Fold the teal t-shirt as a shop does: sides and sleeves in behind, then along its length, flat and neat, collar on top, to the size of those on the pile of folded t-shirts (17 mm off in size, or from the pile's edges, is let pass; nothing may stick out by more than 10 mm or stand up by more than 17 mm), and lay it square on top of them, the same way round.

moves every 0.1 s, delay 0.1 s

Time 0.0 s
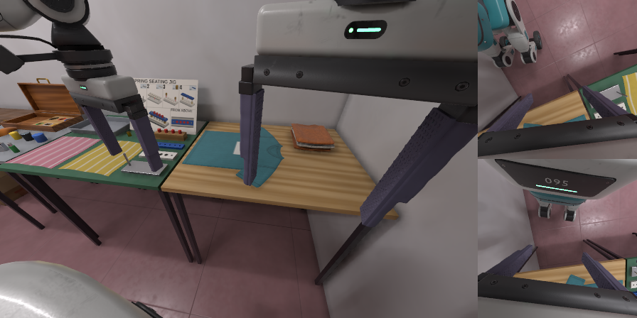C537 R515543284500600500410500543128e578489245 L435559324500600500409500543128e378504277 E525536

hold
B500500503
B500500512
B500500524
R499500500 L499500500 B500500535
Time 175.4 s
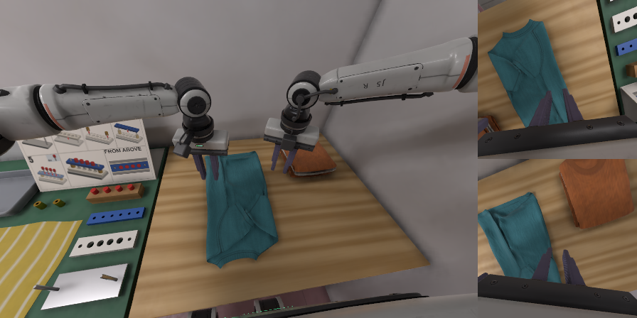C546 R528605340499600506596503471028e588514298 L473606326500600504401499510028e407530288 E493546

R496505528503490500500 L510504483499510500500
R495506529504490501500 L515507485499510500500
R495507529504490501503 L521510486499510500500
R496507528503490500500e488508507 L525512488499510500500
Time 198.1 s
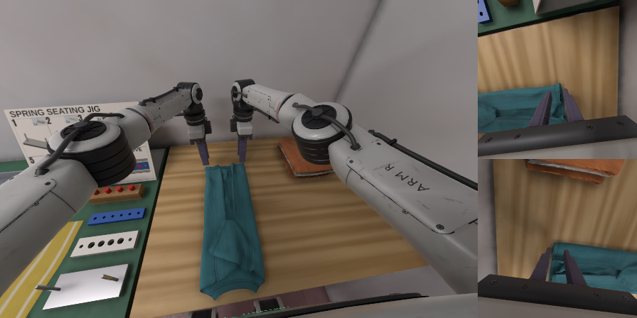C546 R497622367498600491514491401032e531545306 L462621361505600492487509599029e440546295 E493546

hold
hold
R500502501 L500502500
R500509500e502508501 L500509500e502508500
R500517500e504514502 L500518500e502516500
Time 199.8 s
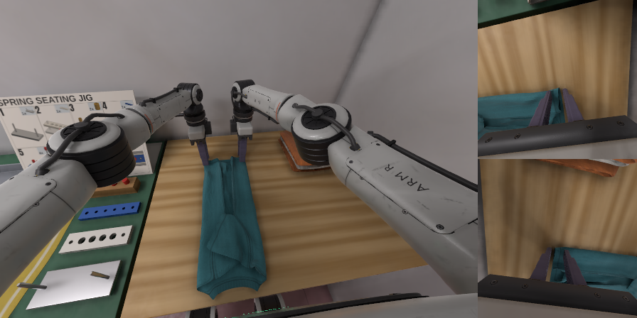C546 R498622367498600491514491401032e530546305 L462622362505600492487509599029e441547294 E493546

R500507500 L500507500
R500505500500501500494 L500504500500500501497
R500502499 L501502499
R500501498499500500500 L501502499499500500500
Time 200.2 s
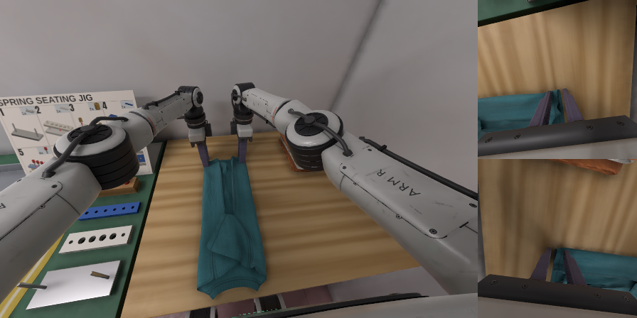C546 R498624367497600491513491401032e529548305 L462624362504600492487509599028e442548294 E493546

hold
hold
hold
hold
hold
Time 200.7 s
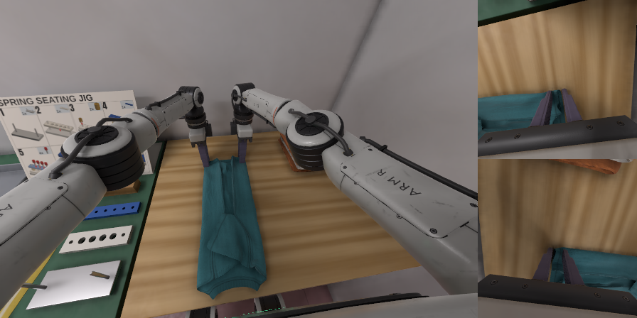C546 R498624367497599490513491401026e529548305 L462624361505600491487509599026e444548294 E493546

Le504499500
Le504499500
R500501500500500500496 L500501499499500500496e505501500
R500501499 L500501498e515505497
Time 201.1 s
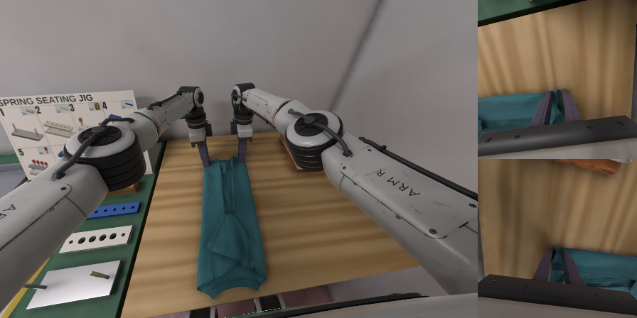C546 R498624367497599490513491401026e528548305 L462624361505599491487510599026e445548294 E493546

R500501498499500500492e498501499 L500501496498500500490e521507496
R500501498e496502498 L501501496e513505497
R500501497499500500490 L500501497499500500497e501502499
R500501497499500500496 Le489499502
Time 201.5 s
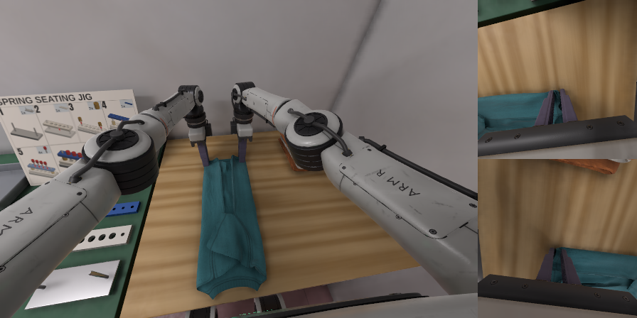C546 R498624366498599489513489401016e529548305 L462624360505599489487512598013e451549293 E493546

R501501497499500500493e503500501 L500502500500500500496e480492504
R501501498500500500500e515490506 L500502499e466482506
R500501499502500500495 L500501498502500500495e464477505
R501501498504500500500 L498501496503499501500
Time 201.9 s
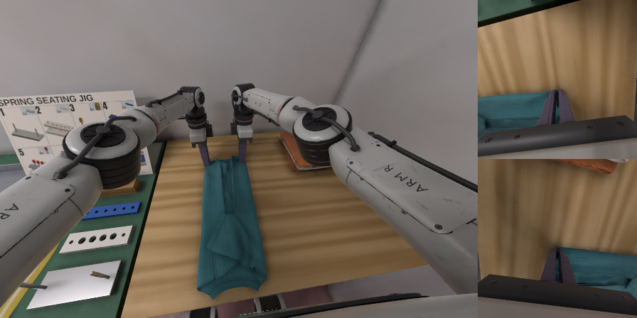C546 R498624365498599489513490401004e535544307 L462624360504599490487510599004e440544295 E493546

R500501498504500500500 L499501496504499500500
R500501498504500501500 L500501498504500500500
R500501500505500501500 L500501500504500500500
R500501500505500501500 L500501501505500501500
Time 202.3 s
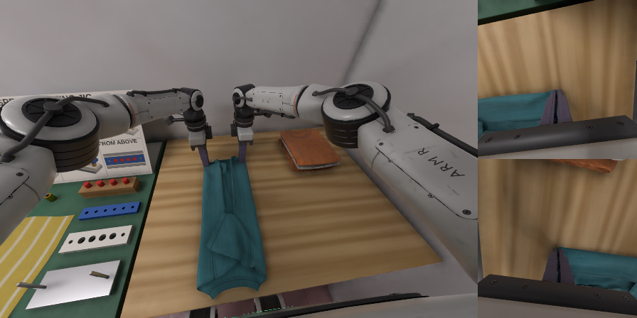C546 R498624364497600496513497401004e544537309 L462624359504600496486504599004e430536295 E493546

R500501500503500501500 L500501500504500501500
L500501500502500500500
hold
L500501501
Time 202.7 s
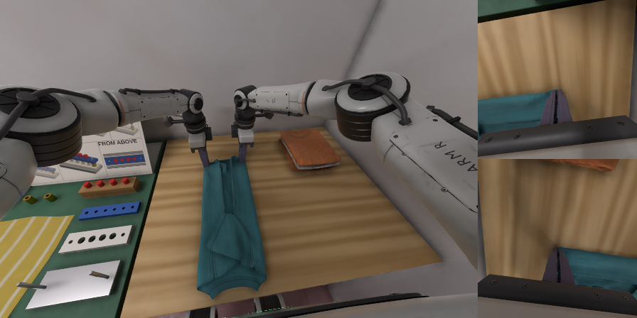C546 R498624364496600499513500401004e547535309 L462624358503600500486500599004e427534294 E493546

hold
R500499500501500500500 L500499501
R500494500502500500500 L500493500502500501500
R500487500503500500500 L500487500504500501500
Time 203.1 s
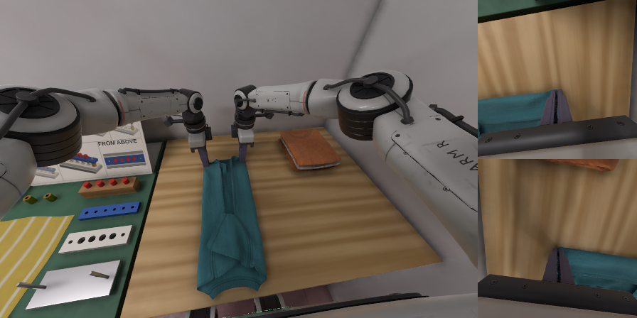C546 R498623364496600500513501401004e548533309 L462623358503600501486499599004e427533294 E493546

R500481499504500500500 L500481500504501500500
R500478498505500501500 L501477498504501500500e491477495
R501475497505500501500 L501475497505500501500e491473493
R501473496505500501500 L501473495506500501500e489473492
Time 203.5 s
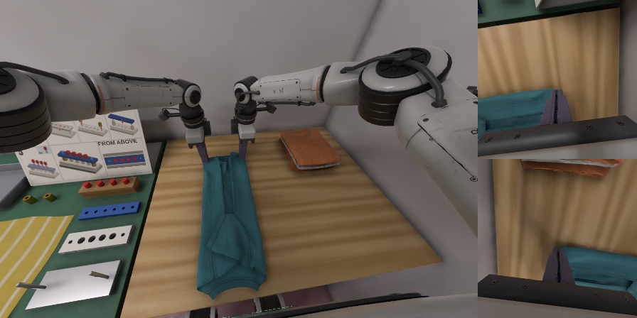C546 R498613363495600508513508401004e554524308 L462613357502600508487492599004e422523292 E493546

R500472494505500501500 L500472494506500500500e487473490
R500472492506500500500 L500472493505500500500
R501472491506500500500 L500472491505500501500
R501473490505500501500 L501473490505500501500
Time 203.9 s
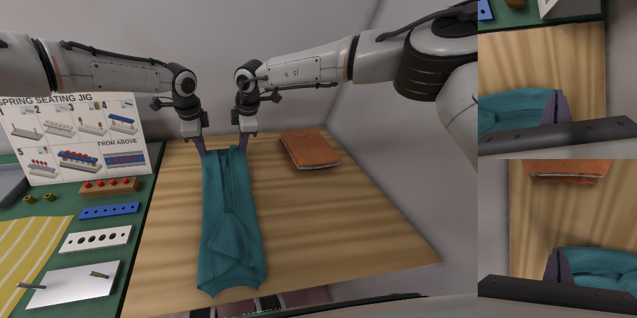C546 R498601360495598516513517402004e560513305 L462601354501599517487483598004e417511287 E493546

R501474489504500501500 L502475489504500501500
R501477488504500501500 L502477488504500501500e494478487
R501480488503500500500 L501479488504500500500e495479487
R501482488503500500500 L501482489503500500500
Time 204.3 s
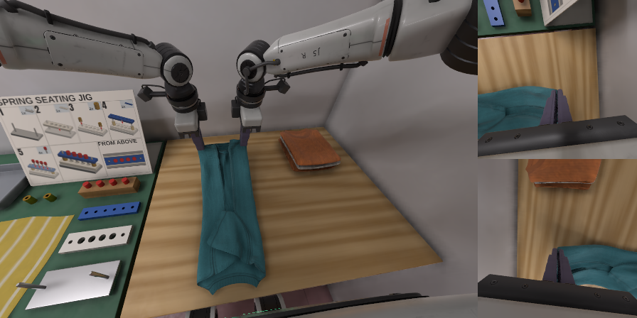C546 R499590355493597523513523404004e565504301 L463590349500597524487476596004e414502281 E493546

R501485490 L501486490502500500500
R501490493501500500500 L501490492
R500496496
R500499499501500500500 L500499500
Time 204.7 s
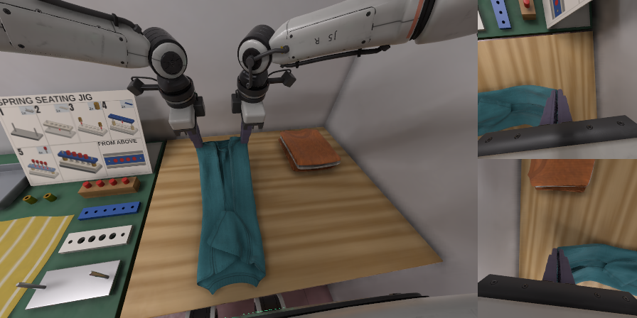C546 R499586351493597525513525404004e567501299 L463586346500597525487475596004e412498278 E493546

hold
L500500500501500500500
hold
hold
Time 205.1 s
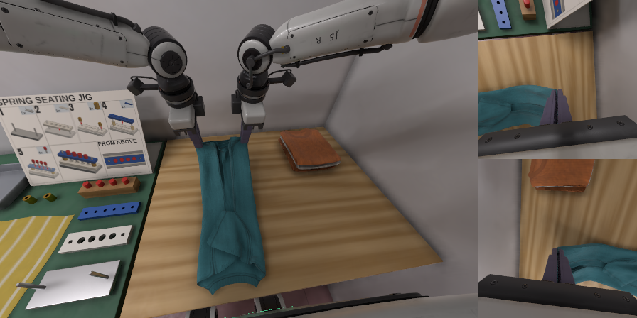C546 R499586351493597525513526404004e567500298 L463586346500597526487474596004e412498278 E493546

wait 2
B498500500
B490500500
B476500500
B462500500
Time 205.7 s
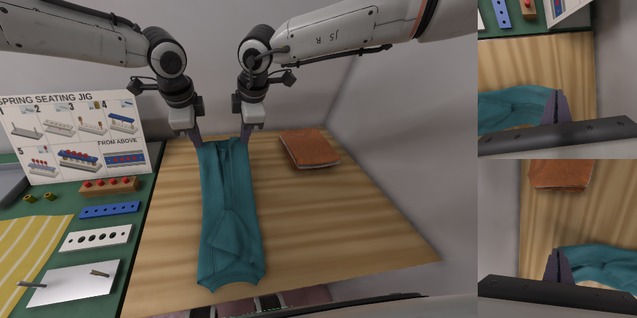C546 R499586351493597525513525404004e567500296 L463586346500597525487475596004e412498276 E493546

R500498498 B452500500
B444500500
B440500500
B439500500
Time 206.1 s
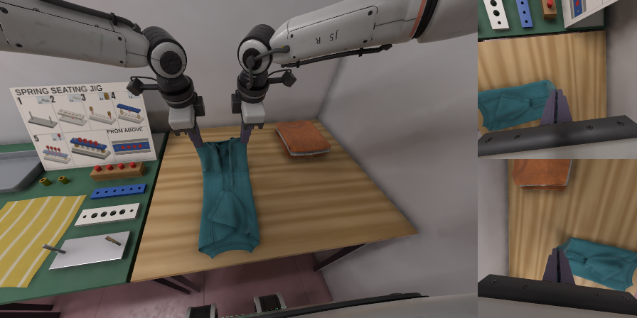C546 R499586351493597525513526404004e567500295 L463586346500597526487474596004e412498274 E493546

B443500500
B449500501
B458500501
B470500500
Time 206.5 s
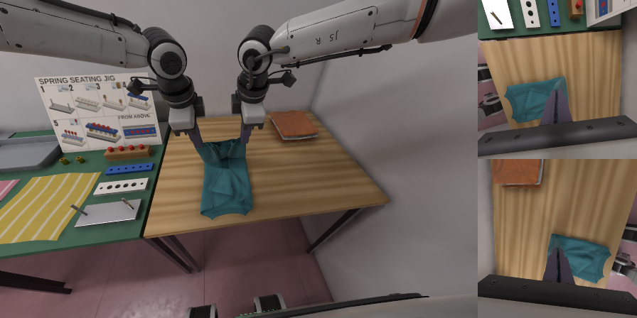C546 R499586351493596525513526404004e567500297 L463586346500596526487474596004e412498276 E493546

B484500500
hold
hold
hold
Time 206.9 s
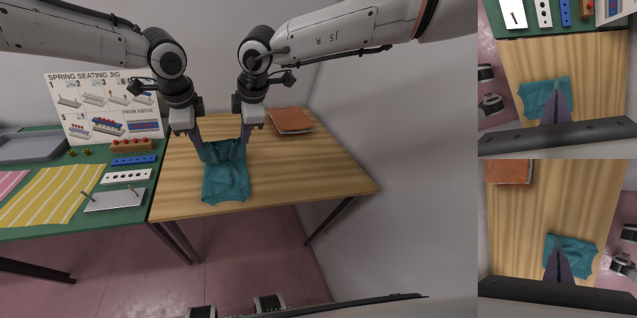C546 R499586351493596525513526404004e567500299 L463586346500597526487474596004e412498278 E493546

hold
hold
hold
hold
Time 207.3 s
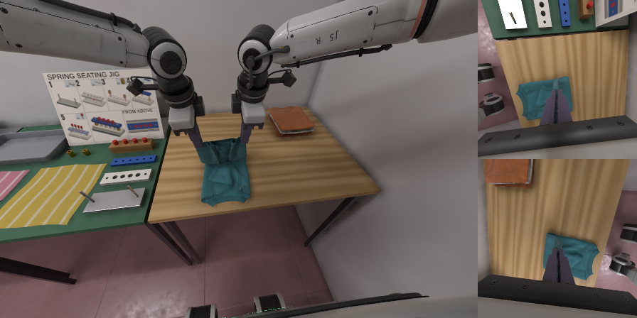C546 R499586351493597525513526404004e567500299 L463586346500597526487474596004e412498278 E493546

hold
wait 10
Re507513506
Re512524511
Re512528511
